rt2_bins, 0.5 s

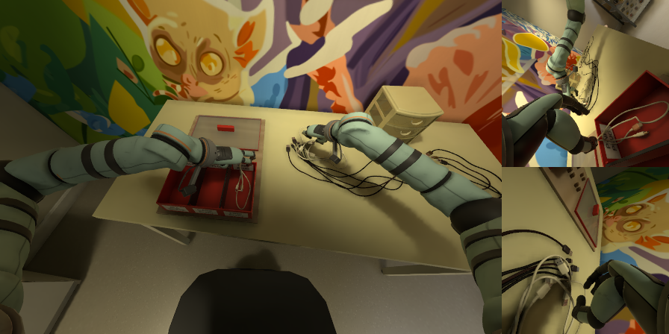R 629 -219 54, 38 -28 -88, 59 81 0, 6, tips 14 26 91, 15 53 92, 5 36 63. L 456 54 129, 33 -5 -94, -23 96 -13, 46, tips 7 -21 104, 18 -73 105, 4 -86 105. Base. Head 2 44. Camera 188 2 532, 55 2 -84, 3 -100 -1

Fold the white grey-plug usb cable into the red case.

0 126 127 100 128 128 128 233 128 128 128 128 128 128 128 128 128 128 128 128 128 128 128 111 128 128 128 128 128 128 128 128 128 128 128 128 128 128
